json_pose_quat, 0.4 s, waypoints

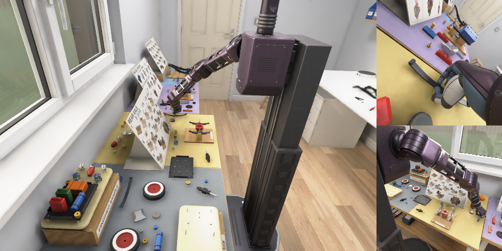R 421 -480 1, 0 0 -100, -12 -99 0, 2, tips 14 27 91, 15 47 92, 6 36 58, -9 34 52, -18 34 47. Base. Camera 323 903 734, 0 -86 -50, -100 -2 3
{"arm": {"position": [0.421, -0.480, 0.001], "rotation": [0.000, -0.998, 0.061, 0.001], "gripper": 0.002, "thumb": [0.014, 0.027, 0.091], "index": [0.015, 0.047, 0.092], "middle": [0.006, 0.036, 0.058], "ring": [-0.009, 0.034, 0.052], "little": [-0.018, 0.034, 0.047]}, "base": [0.000, 0.000, 0.000]}

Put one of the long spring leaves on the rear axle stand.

{"arm": {"position": [0.420, -0.478, 0.047], "rotation": [0.000, -0.999, 0.046, 0.001], "gripper": 0.001, "thumb": [0.015, 0.030, 0.090], "index": [0.015, 0.045, 0.091], "middle": [0.005, 0.036, 0.057], "ring": [-0.009, 0.035, 0.051]}}
